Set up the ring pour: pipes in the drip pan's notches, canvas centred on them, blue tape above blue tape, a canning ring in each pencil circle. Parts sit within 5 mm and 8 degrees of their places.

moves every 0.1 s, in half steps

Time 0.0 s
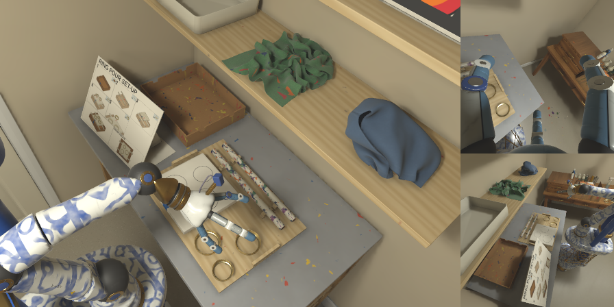C551 R518696351585549481475505403142t500418647i571541647m429541647e400676315

hold
R500496500
R500484500e500484500
R500468500e500466500
R500454500e500456500
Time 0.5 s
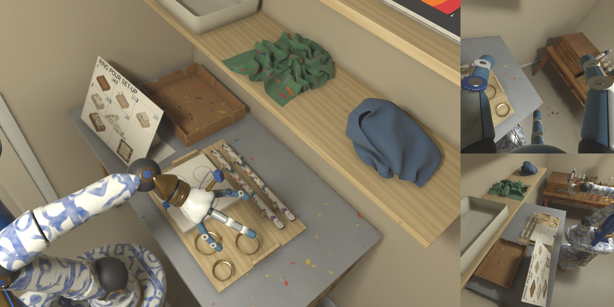C551 R518691351585549481475505403142t500418647i571541647m429541647e400673315

R500446500e502454500
R500446500e502454500
R502450500e502454500
R500458500e500456500
R500460500e500458500
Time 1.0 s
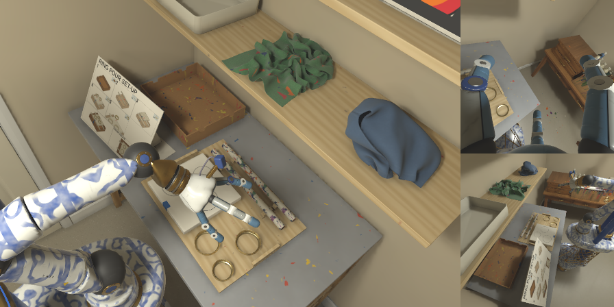C551 R518679351585549481475505403142t500418647i571541647m429541647e400661315

R500458500e500458500
R500458500e500458500
R500462500e500458500
R500474500e498462502
hold
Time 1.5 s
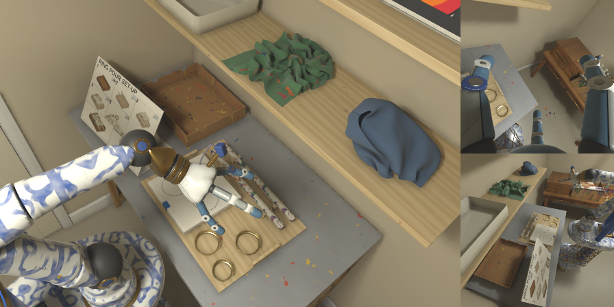C551 R518670351585549481475505403142t500418647i571541647m429541647e400650315

hold
hold
hold
R500498500
B500501500
B500505500
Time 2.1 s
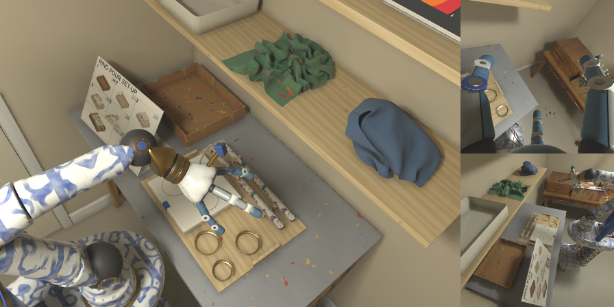C551 R517670351585549481475505403142t500418647i571541647m429541647e400649315

B500510499
B500516499
B500521499
B500525498
B500529497
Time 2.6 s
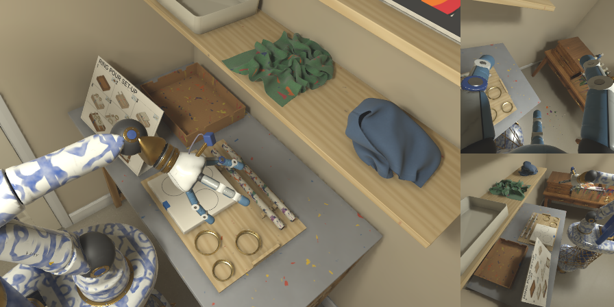C551 R511670358585549480475505403142t500418647i571541647m429541647e394649322

B501535497
B501538498
B500543497
B500545497
B500547497
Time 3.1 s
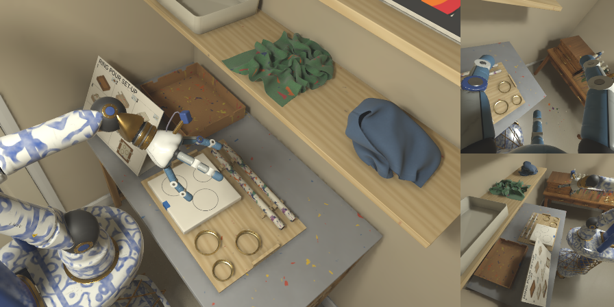C551 R497669374585549480474505404142t500418647i571541647m429541647e380649338

B501550496
B501552496
B500552496
B500553496
B501552497
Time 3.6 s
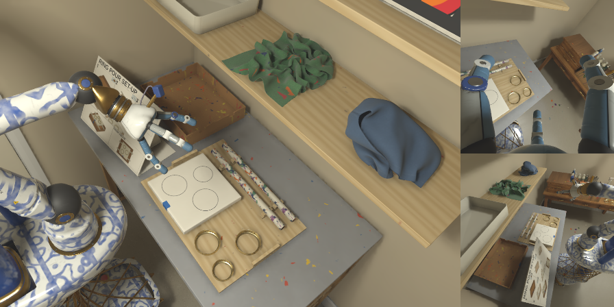C551 R480670393585549478472505404142t500418647i571541647m429541647e363649359

B501553497
B500551496
B500549496
B500547497
B501544497
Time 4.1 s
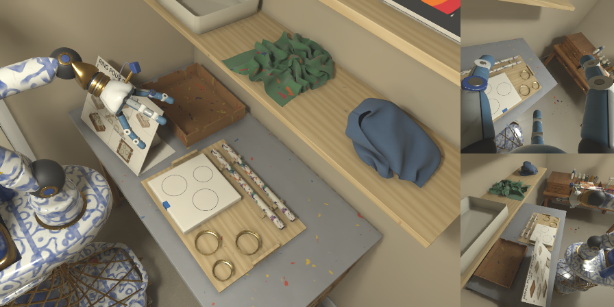C551 R464670412584549477471505404142t500418647i571541647m429541647e346649380

B501541497
B500538497
B500534498
B500529498
B500524498
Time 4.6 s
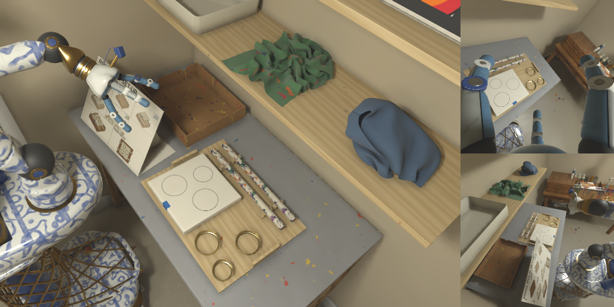C551 R453670426584549476470505405142t500418647i571541647m429541647e334649395

R502500498 B500519498
B500515499
B500509500
hold
hold
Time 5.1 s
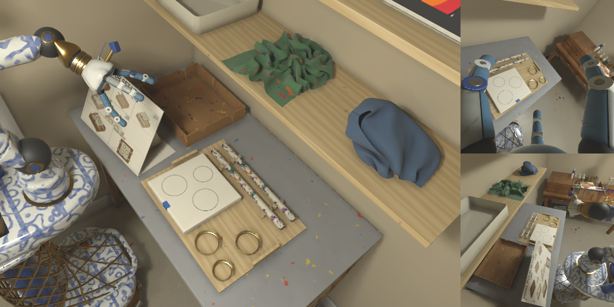C551 R450670429584549476470505405142t500418647i571541647m429541647e330649400

hold
hold
hold
R508496500496498499500
R528490504487492495500
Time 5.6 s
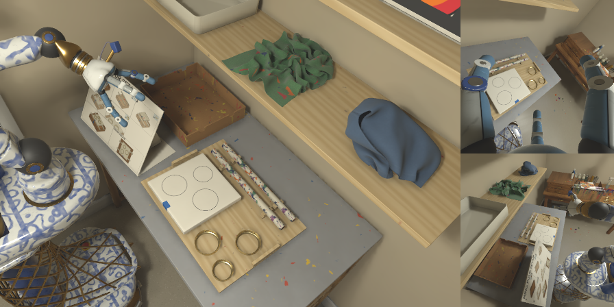C551 R451669429585548476471503404142t500418647i571541647m429541647e330649400

R553482510471484492500
R580478518455474488500e535478534
R602478531439464487500e549472546
R617488544425454488500e565470551
R624512558413442493500e579472550
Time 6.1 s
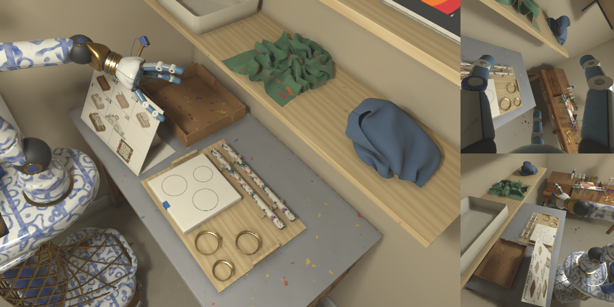C551 R476664438594529484498456410142t500418647i571541647m429541647e342643409

R626546569406432500500e592476549
R618590577398422508500e607482546
R595636572398416519500e612490539
R566680555399410529500
R532706530412410538500
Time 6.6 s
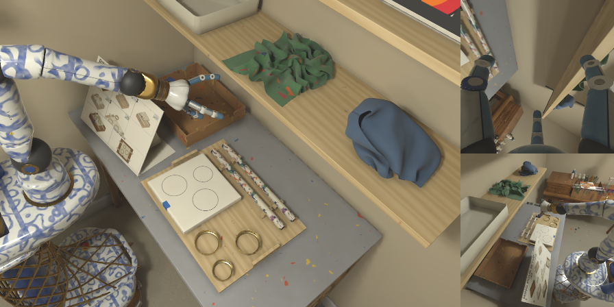C551 R500698456586546522548412495142t500418647i571541647m429541647e371639421

R508694493435422545500
R493668456456440550500e600522499
R479646428468458552500e588524491
R469624417473470549500e574524488
R463596426478480542500e557520490
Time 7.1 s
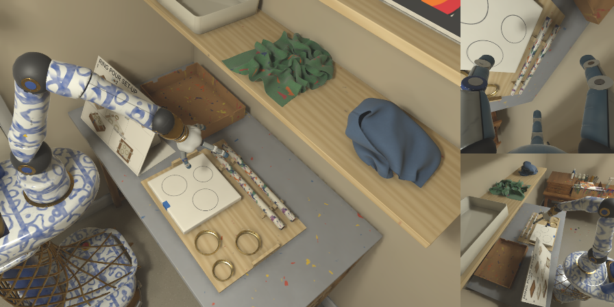C551 R495738442546584529568446549142t500418647i571541647m429541647e395644421

R468566442483488533500
R479538463489492520500
R491516484
hold
hold
hold
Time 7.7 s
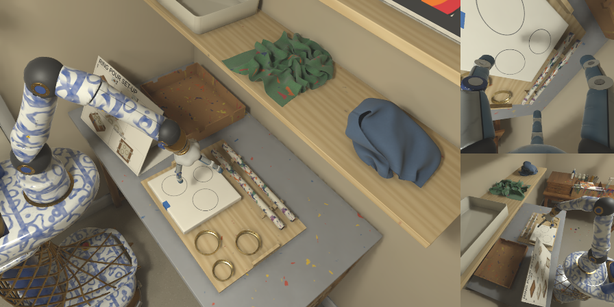C551 R491745435534590526572457555142t500418647i571541647m429541647e401646420

hold
hold
R519506516t500505500i496498500m504498500
R538512531500500502500t500511500i491495500m509495500
R551518540t500511500i490494500m510494500
R553518540t500504501i498499501m502499501
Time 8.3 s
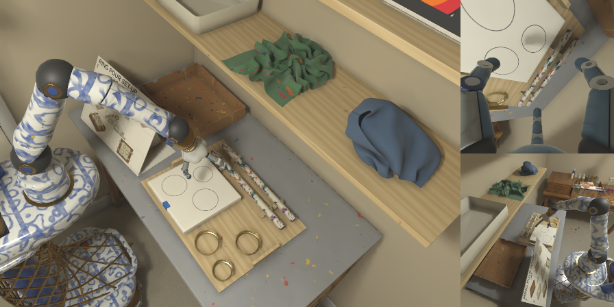C551 R498748441533591526572458555128t500428647i562536647m438536647e407650422

R545516537t500508502i488493503m512493503
R536512530t500499499i497498499m503498499
R523506517t500500498i500500498m500500498
R509502506t500499499i505503498m495503498
Rt500510501i489494501m511494501
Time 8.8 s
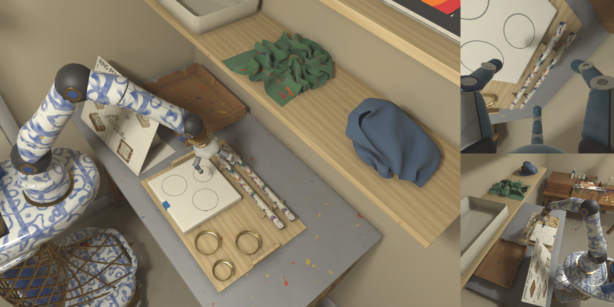C551 R506750447533591526572458555121t500430647i559534647m441534647e414654425

R500500500t500501500i499500500m501500500
Ri502501499
Rt500496499
Rm497501499
hold
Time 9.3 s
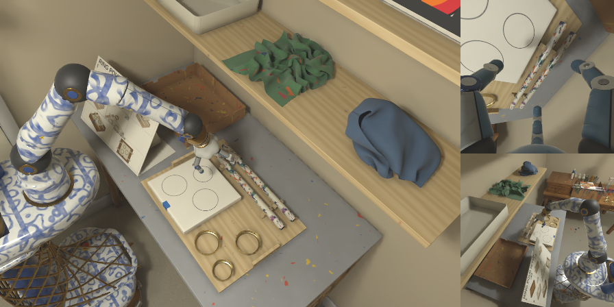C551 R506750447533591526572458555119t500432646i559534646m442534647e414654425

hold
R515514514
R535528528498502500500
R553544540
R561554548
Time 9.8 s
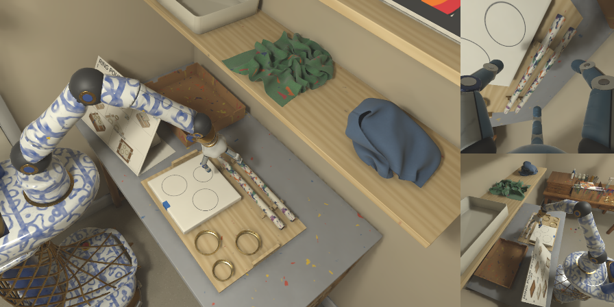C551 R514757454533591525573459555120t500432646i559534646m441534646e421660429

R565558551
R564556553
R557552547
R545546537
R526540520
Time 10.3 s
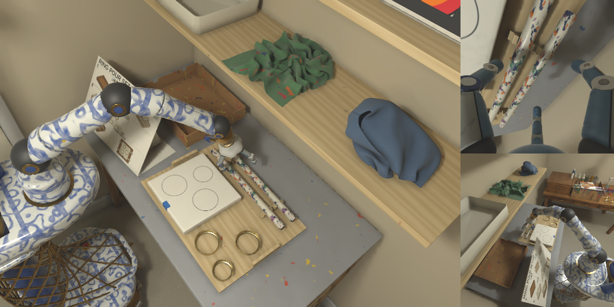C551 R528771465533591525573459555120t500432646i559534646m441534646e435677436

R512538509
R505538503
R502534500
R500522500
hold
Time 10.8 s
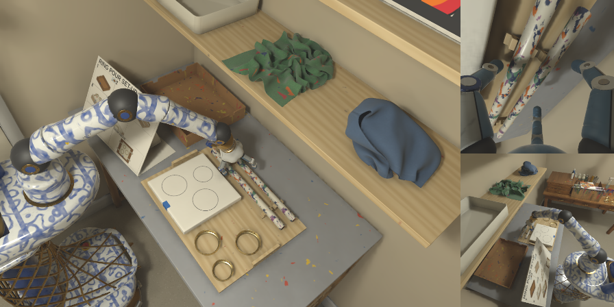C551 R529779466533591525573458555120t500432646i559534646m441534646e438683437

hold
hold
R490498492
R477498485
R472500479
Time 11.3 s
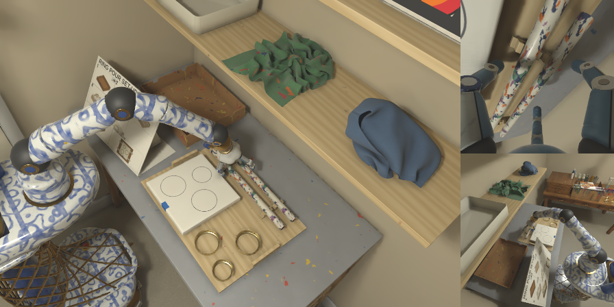C551 R526778464534591525573458555119t500433647i559534646m441534646e437681436

R472500479
R474500480500500500500
R472500479t500498500
R472500478
R473500482
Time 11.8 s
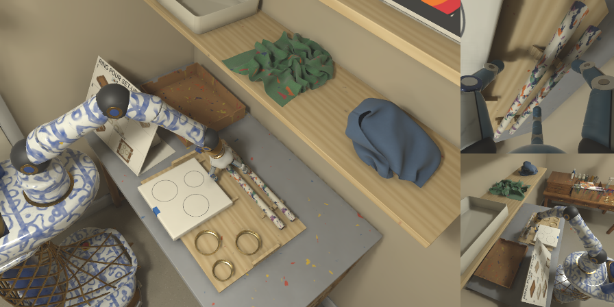C551 R519779458534591525573458554119t500433647i559534646m441534646e434674432

R484500488t500498499
hold
Rt500498500
Rt500498500
R500496502t500502500i497498500m503499500
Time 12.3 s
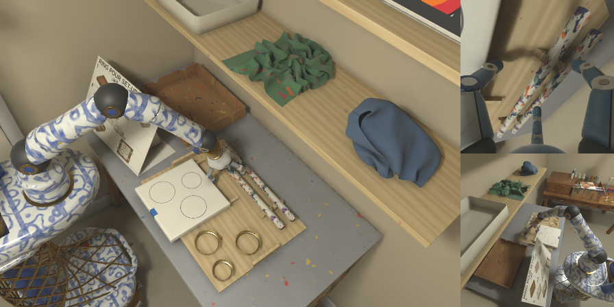C551 R518779457534591525573458555120t500432647i559534646m441534646e433673431

R503480505t500509500i492495500m508496500
R508464508t500512500i489494500m511494500
R508476508t500510500i489494500m511494500
R506500510t500506500i489494500m511494500
R503510507500502500500t500504500i489494500m511494500
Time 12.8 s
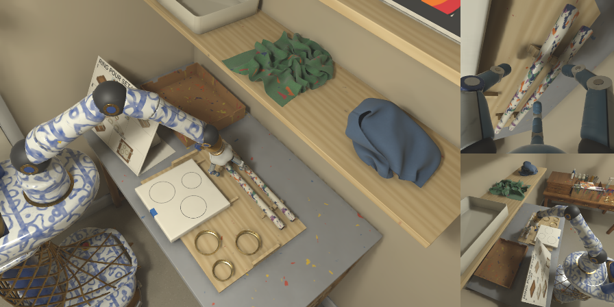C551 R519775459534591525573458554088t500445647i544525646m456526646e432672432

Rt500505500i489494500m510494500
R500498502t500507500i490494500m510494500
Rt500508500i491495500m509495500
Rt500511500i496497500m504497500
R500500500t500512500i497498500m503498500
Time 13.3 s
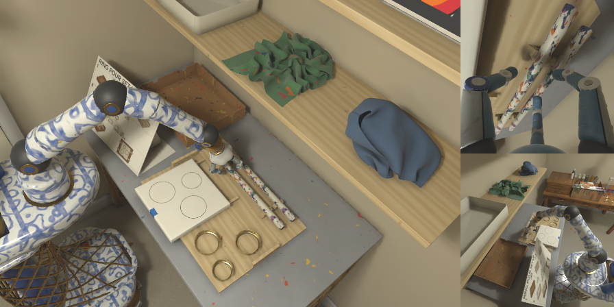C551 R519775460534591524573458554061t500458647i532518646m468519647e432672433

Rt500502500i497498500m504498500
Rt500508498i486492496m514492496
Rt500504500i499500500m500499500
Rt500509499i493496498m506496498
R503500497t500500501i506504502m494504502
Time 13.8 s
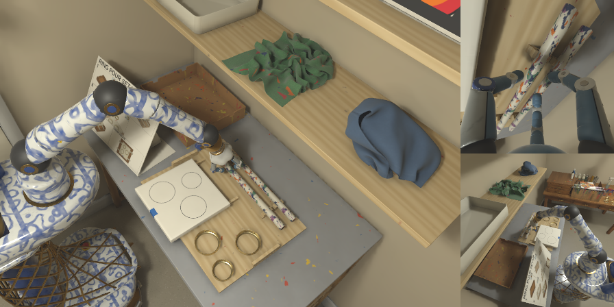C551 R519775460534591524573458554043t500468646i524514645m475514645e432672433

R516504481
R533510462
R546514447
R552516440
R551518444502498500500i501500500m499500500
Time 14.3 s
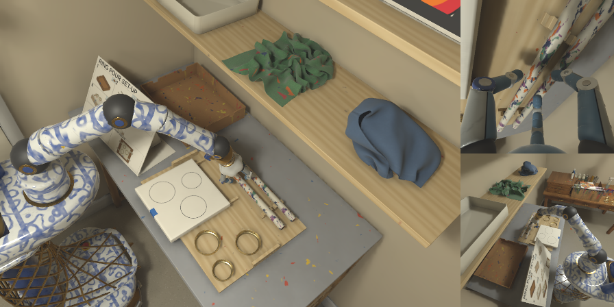C551 R530778448534591525573458554053t500465647i530518647m470518647e438679427

R547520453
R537524469500500498500
R525528487
R516528500
R514526503
